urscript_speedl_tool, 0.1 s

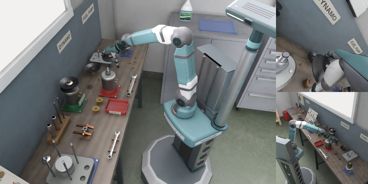R -170 813 1170, -8 99 13, -82 -14 55, 96, tips 14 -5 124, 22 111 120, 4 106 125. Base. Camera 986, 1 68 73, 100 -1 0

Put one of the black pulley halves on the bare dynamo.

speedl(in_tool([0.169, -0.084, -0.118, -0.03, 0.01, -0.34]), a=5)
rq_move(33)
set_thumb([0.000, 0.000, 0.000])
set_index([0.000, 0.000, 0.000])
set_middle([0.000, 0.000, 0.000])
set_base([0.000, 0.000, 0.00])
